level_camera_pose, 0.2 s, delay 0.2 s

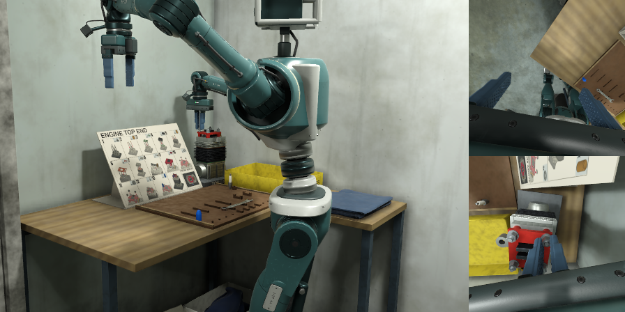R -146 262 2162, 0 100 1, -90 0 44, 12. L -300 47 1325, 0 100 0, 23 0 97, 110. Base. Camera 1330, 0 18 98, 100 -2 0
R463565791500600501410500544012 L425512581500600500523500597110 B500500500

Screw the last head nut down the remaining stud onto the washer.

R463565790500600501478499598000
